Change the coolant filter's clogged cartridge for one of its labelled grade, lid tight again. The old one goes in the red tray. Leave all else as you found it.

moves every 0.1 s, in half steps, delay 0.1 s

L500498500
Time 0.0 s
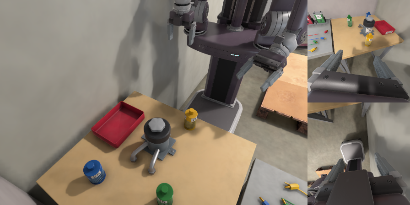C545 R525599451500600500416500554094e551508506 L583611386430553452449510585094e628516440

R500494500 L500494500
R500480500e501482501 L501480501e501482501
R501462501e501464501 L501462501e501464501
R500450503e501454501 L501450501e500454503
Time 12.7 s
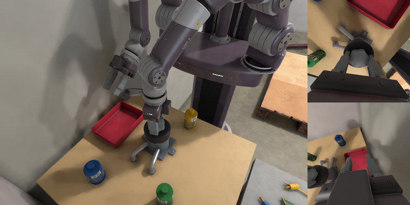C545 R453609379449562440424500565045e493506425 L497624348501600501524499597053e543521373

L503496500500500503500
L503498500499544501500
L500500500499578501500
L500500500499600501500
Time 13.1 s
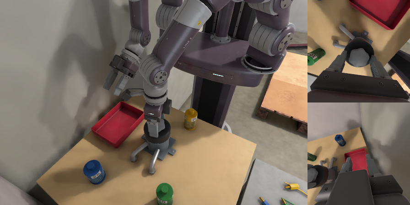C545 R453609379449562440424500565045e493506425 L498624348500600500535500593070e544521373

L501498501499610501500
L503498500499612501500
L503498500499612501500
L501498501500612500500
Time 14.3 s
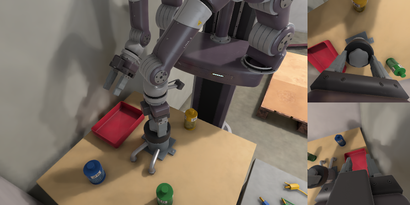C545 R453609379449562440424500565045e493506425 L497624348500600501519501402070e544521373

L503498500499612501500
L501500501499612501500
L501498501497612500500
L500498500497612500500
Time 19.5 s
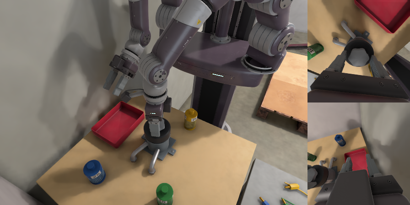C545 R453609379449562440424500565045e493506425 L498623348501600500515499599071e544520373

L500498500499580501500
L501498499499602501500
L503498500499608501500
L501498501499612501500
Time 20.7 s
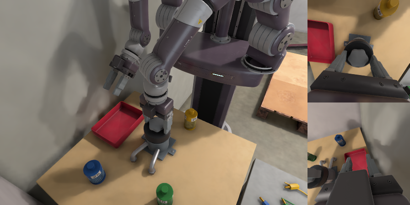C545 R453609379449562440424500565045e493506425 L498623348500600500573500432071e544520373

L503498500499614501500
L503498500497612500500
L503498500497612500500
L500498500499612501500
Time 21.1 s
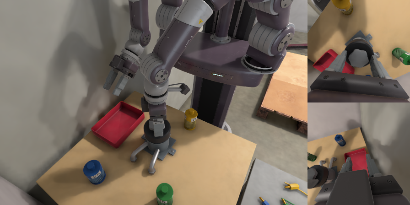C545 R453609379449562440424500565045e493506425 L498623348500600500498500400071e544520373

L500500500500612500500
L503500500497612500500
L503498500499612501500
L501498501499610501500
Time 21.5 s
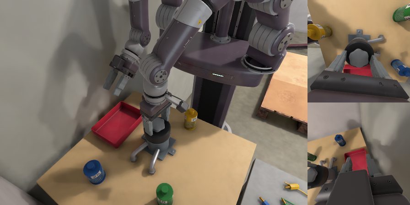C545 R453609379449562440424500565045e493506425 L498623348500600500424500435071e544520373

L501498501499610501500
L501498501499612501500
L503498500499612501500
L503498500499606501500
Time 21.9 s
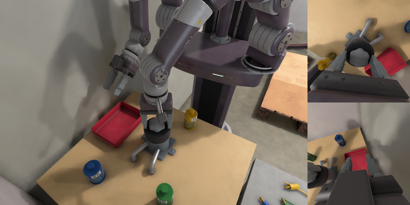C545 R453609379449562440424500565045e493506425 L498623348500600501401500511071e544520373

L503498500499594501500
L501498501500558500500
hold
hold
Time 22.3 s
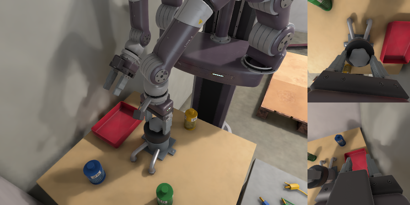C545 R453609379449562440424500565045e493506425 L498623348500600501428499569071e544520373

hold
L503498500499496501460
L503498500499486501460
L501498501500454500460
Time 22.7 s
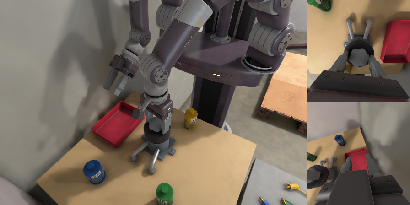C545 R453609379449562440424500565045e493506425 L498623348499600500426499567053e544520373

L503498500501420499490
L504498499501400499490
L504498499501392499490
L504498499501388499500
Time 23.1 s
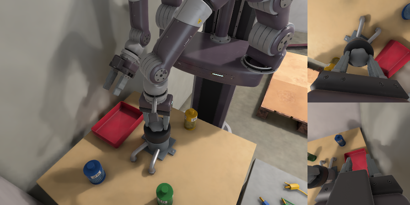C545 R453609379449562440424500565045e493506425 L497623348499600500401499515053e544520373

L504498499503388500500
L504498499504388499500
L506498498506388500500
L507498499504386502500
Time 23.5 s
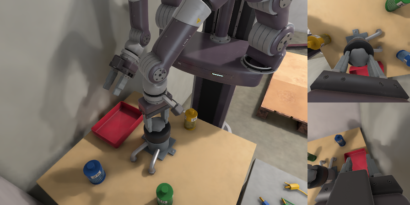C545 R453609379449562440424500565045e493506425 L497623348500600499429499429053e544520373

L507498499503386500500
L507498499503388500500
L508498501503388500500
L507498502504388502500
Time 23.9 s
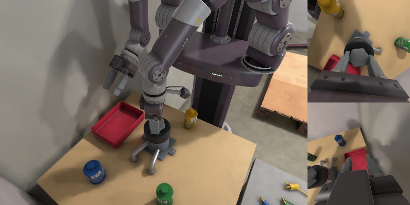C545 R453609379449562440424500565045e493506425 L497623348500600499506499400053e544520373

L507498502504388502500
L507498502504388502500
L507498502504388502500
L508498503505388503500
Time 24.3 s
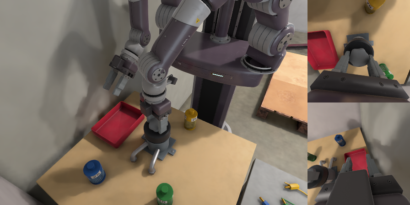C545 R453609379449562440424500565045e493506425 L497623348501600498578498437053e544520373

L507498505505386503500
L507498505504388504500
L505498503504388504500
L504498504504388504500
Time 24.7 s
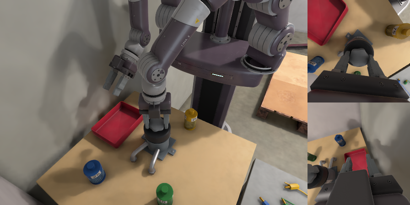C545 R453609379449562440424500565045e493506425 L497623348502600499600498506053e543520373

L504498504502388506500
L504498504502388506500
L503496503502390506500
L503498503500394506500
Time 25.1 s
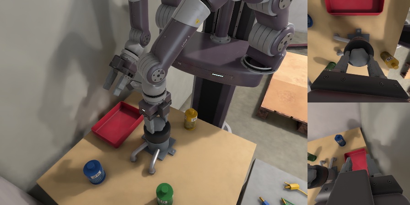C545 R453609379449562440424500565045e493506425 L498623348502600500563499578053e543520373

L503498503500406506517
L501498501500446506500
L501498501498492504500
L501498501499542501500
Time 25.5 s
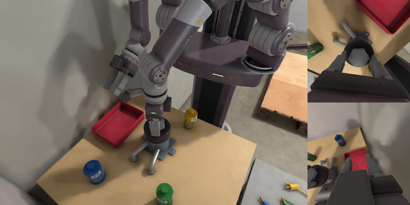C545 R453609379449562440424500565045e493506425 L498623348500600500517500599070e544520373

L501498501499580501500
L503498500499600501500
L503498500499608501500
L501498501500612500500
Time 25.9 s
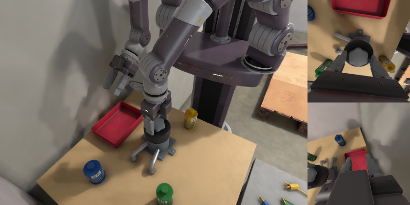C545 R453609379449562440424500565045e493506425 L498623348500600500568500573070e544520373

L501498501500614500500
L501498501499612501500
L503498500499610501500
L503498500500612500500
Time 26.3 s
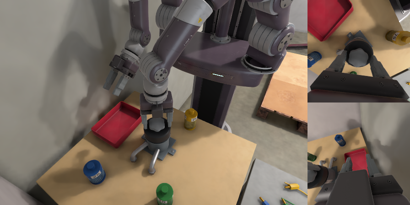C545 R453609379449562440424500565045e493506425 L498623348500600500600500498070e544520373

L501500499500612500500
L500500500499612501500
L501498501499612501500
L504498502497612500500
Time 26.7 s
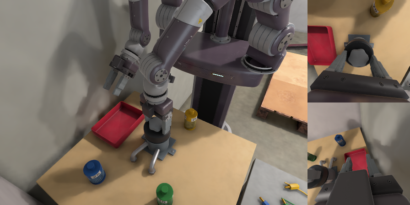C545 R453609379449562440424500565045e493506425 L498623348500600501557501418070e544520373

L503498500497612500500
L501498501499612501500
L501498501500612500500
L503498500500612500500
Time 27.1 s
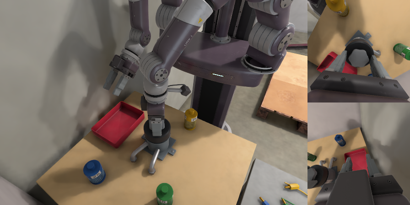C545 R453609379449562440424500565045e493506425 L498623348500600501478500403070e544520373

L503498500499612501500
L503498500499612501500
L501498501497612500500
L501498501499612501500
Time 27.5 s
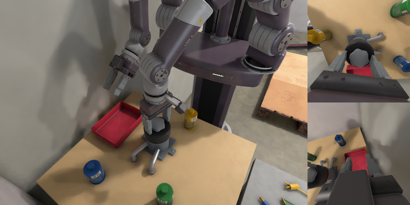C545 R453609379449562440424500565045e493506425 L498623348500600500413500451070e544520373

L501498501499612501500
L503498500499612501500
L503498500499610501500
L503498500499604501500
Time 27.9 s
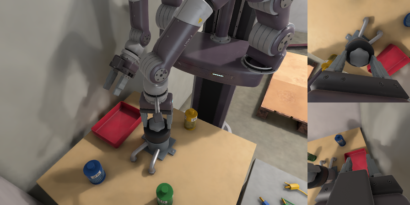C545 R453609379449562440424500565045e493506425 L498623348500600501405500532070e544520373

L501498501499592501500
L501500501500558500500
hold
hold
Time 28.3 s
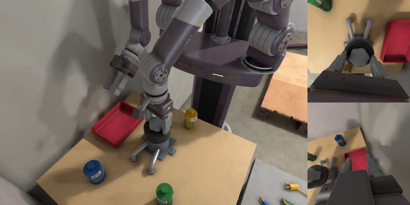C545 R453609379449562440424500565045e493506425 L498623348500600501428500570070e544520373

L501498499499500501500
hold
L501498501
L501498501500498500460
L501498501500496500460
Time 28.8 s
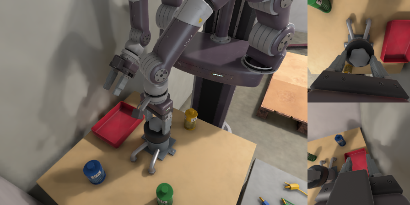C545 R453609379449562440424500565045e493506425 L498623348500600500429500570070e544520373

L503498500500490500460
L503498500500472500490
L503498500500450500490
L503498500501422499490
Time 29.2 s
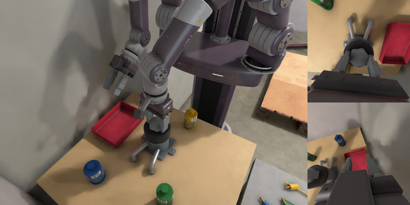C545 R453609379449562440424500565045e493506425 L497623348500600500422500562053e544520373

L504498499501400499500
L504498499503390500500
L504498499503388500500
L504498499503388500500
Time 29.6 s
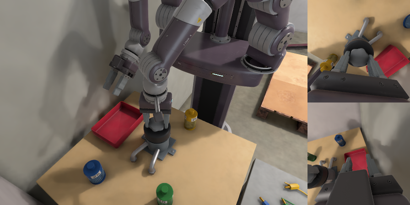C545 R453609379449562440424500565045e493506425 L497623348500600499400500499053e544520373

L506496500503386500500
L506496500504388502500
L506496500504386502500
L506496500503386500500
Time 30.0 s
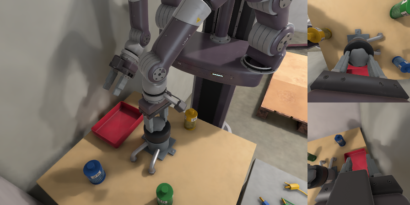C545 R453609379449562440424500565045e493506425 L497623348500600499434500425053e544520373

L506496500503388500500
L507496502503388500500
L507496502504388502500
L507496502504388502500
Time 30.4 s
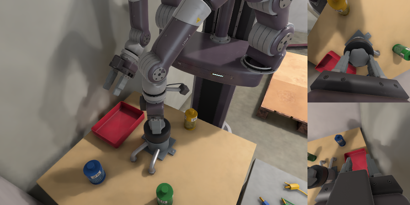C545 R453609379449562440424500565045e493506425 L497623348500600499511499401053e544520373

L507496502504386502500
L507496502504386502500
L505496503504388502500
L505498503503390500500
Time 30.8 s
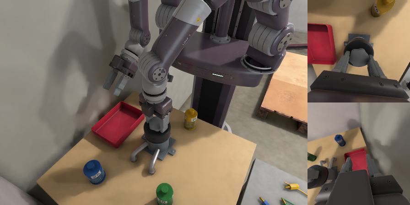C545 R453609379449562440424500565045e493506425 L497622348500600499582500442053e544520373

L505498503503388500500
L503496503503388500500
L503496503503388500500
L503496503503388500500
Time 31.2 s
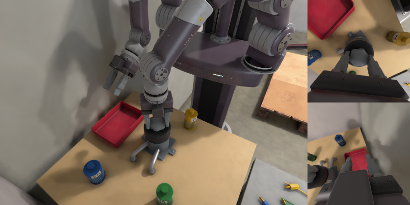C545 R453609379449562440424500565045e493506425 L498622348499600500598501522053e544519373

L503494503503388500500
L503494503503388500500
L501494501501392499500
L500494500501412499500
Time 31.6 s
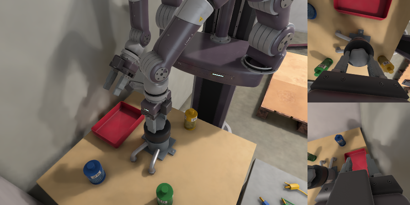C545 R453609379449562440424500565045e493506425 L498622348500600500540500592053e544519373

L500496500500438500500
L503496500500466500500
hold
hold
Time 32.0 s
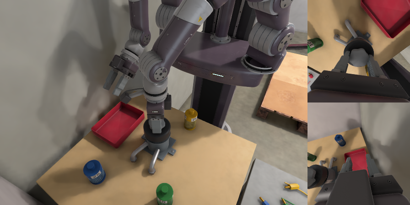C545 R453609379449562440424500565045e493506425 L498622348500600501502499600053e544519373

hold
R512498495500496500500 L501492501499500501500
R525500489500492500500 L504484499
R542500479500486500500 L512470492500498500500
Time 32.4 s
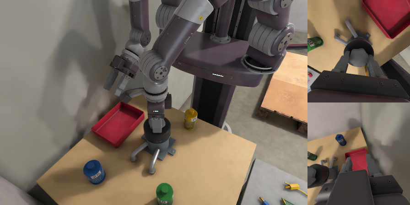C545 R454609378450562439423500564045e493506425 L498621348500600500501500600053e545519373

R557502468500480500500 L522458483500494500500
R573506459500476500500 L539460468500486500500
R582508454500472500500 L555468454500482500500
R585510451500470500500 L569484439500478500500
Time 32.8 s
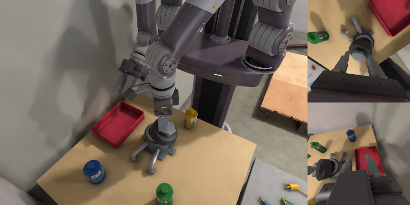C545 R467610371459562433414500552045e497507422 L504613343499600500494500600047e550514373

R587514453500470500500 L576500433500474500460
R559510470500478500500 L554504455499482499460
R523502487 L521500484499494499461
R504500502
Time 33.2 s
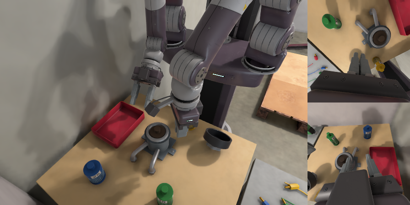C545 R481612362471562427407499536045e502509416 L516612332499600500480499598000e557512368

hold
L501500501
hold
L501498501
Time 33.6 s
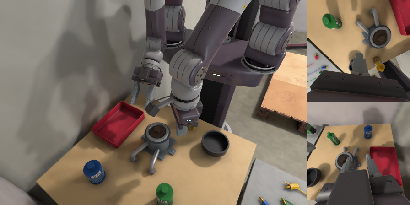C545 R481613362472562427407500536045e502509416 L516613332499600500480500598000e557512368

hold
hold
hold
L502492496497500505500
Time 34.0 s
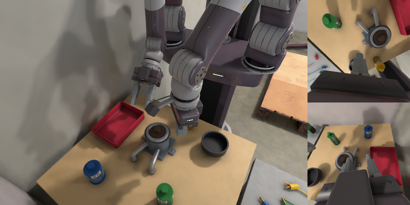C545 R481613362472562427407500536045e502509416 L516612332499600500480500598000e557512368

L501484489491500511500
L501472480480502520500
L502462472471502528540
L502450463464502535540
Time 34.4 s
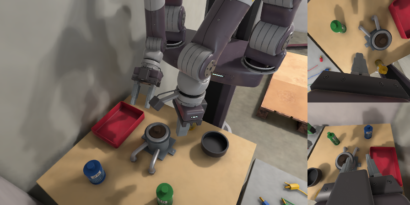C545 R481613362472562427407500536045e502509416 L516609329488599490481508598002e561509370

L503442458458502537540
L504436456455502537540
L503436458455502537536
L504436456454502533500e537486526
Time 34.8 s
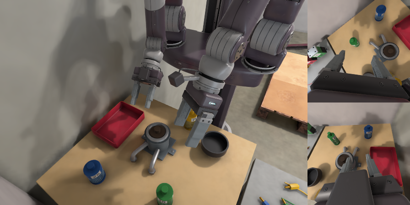C545 R481613362472562427407500536045e502509416 L516595319459581458476535591094e576502380

L507436457451504530500
L508440461452512524500
L506446468452520515500
L503452473456528507500
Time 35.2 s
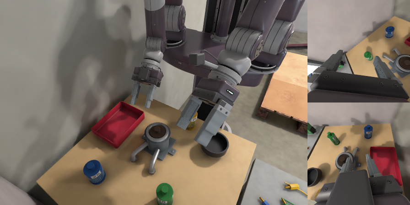C545 R481613362472562427407500536045e501509415 L517584311444557440474557578094e580501383

L500458479456534501500
L500460482456540499500
L501462486457542500500
L501462486459542502500
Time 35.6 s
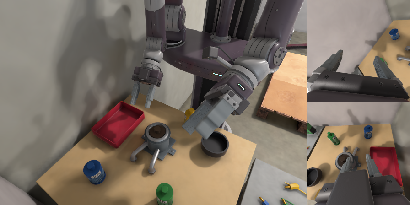C545 R481613362472562427407500536045e501509415 L517575307427537443493579561094e582502381

L499464487462542502500
L499466490463544503500
L502466493463546503500
L502470493463546503500
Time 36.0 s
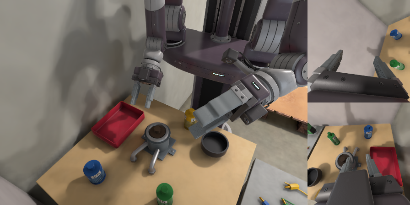C545 R481613362472562427407500536045e501509415 L516567304410522461507593536094e584504372

L502472496464546502500
L501474499465548499500
L503476500465548499500
L504478499463546498500
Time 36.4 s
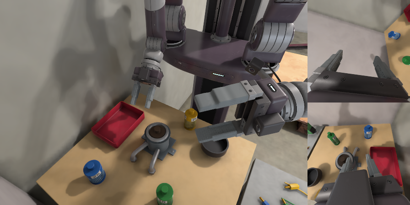C545 R481613362472562427407500536045e501509415 L517561303401514494514599502094e585509358

L504480499463544495500
L504482502464544492500
L504484502462544491500
L506486500462544491500
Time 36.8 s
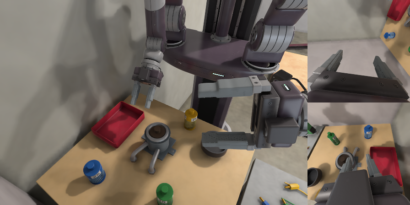C545 R481613362472562427407500536045e501509415 L518558302404520519515596475094e585513352

L506486500463542488500
L506488500465536488500
L506490500469528490500
L504494502479520492500
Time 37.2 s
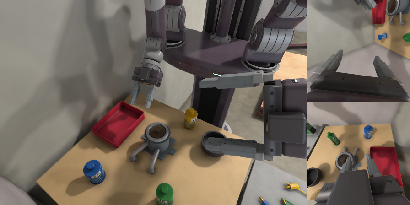C545 R481613362472562427407500536045e501509415 L520555301416538539511582444094e582517344

L501496501488512495500
hold
L501498501
L501498501500500500500
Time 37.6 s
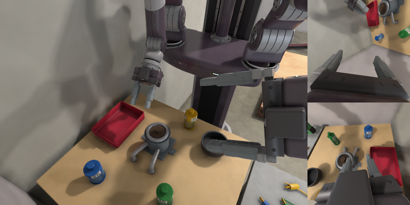C545 R481613362472562427407500536045e501509415 L520555301419542542509579439094e581518343

L500498503
hold
hold
L498498504
L498496504
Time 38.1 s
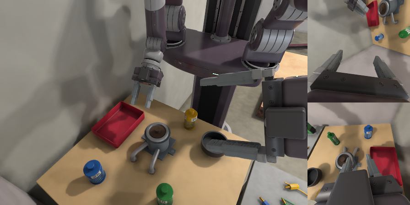C545 R481613362472562427407500536045e501509415 L520555301419542542509579439094e581518343

hold
L500498503
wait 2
R510500499502500493500
R524500497504502486500
